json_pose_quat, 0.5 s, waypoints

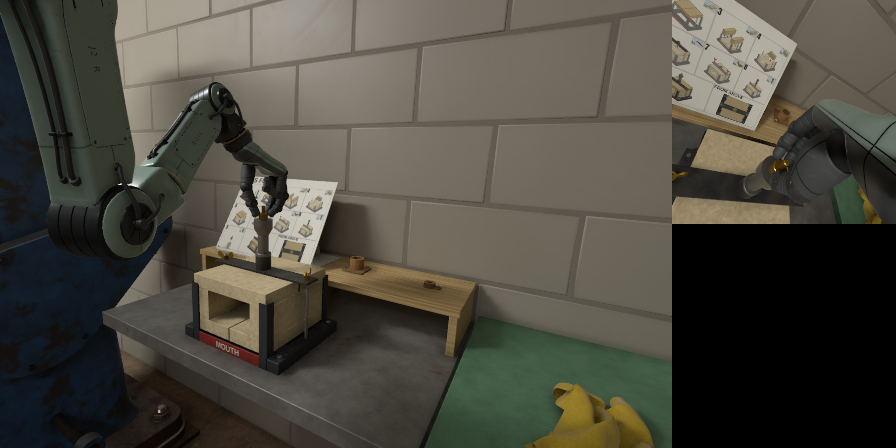R 475 201 1106, 2 2 -100, 100 -9 1, 17, tips 19 37 148, 30 73 150, 8 73 150, -13 51 68. Base. Camera 27 -512 1222, 69 70 -17, 72 -70 4
{"arm": {"position": [0.475, 0.201, 1.106], "rotation": [0.002, -0.738, -0.675, -0.012], "gripper": 0.017, "thumb": [0.019, 0.037, 0.148], "index": [0.030, 0.073, 0.150], "middle": [0.008, 0.073, 0.150], "ring": [-0.013, 0.051, 0.068]}, "base": [0.000, 0.000, 0.000]}

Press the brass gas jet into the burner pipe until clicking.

{"arm": {"position": [0.478, 0.189, 1.143], "rotation": [0.001, -0.738, -0.675, -0.011], "gripper": 0.048, "thumb": [0.019, 0.021, 0.148], "index": [0.031, 0.091, 0.149], "middle": [0.008, 0.091, 0.150], "ring": [-0.013, 0.048, 0.079]}}
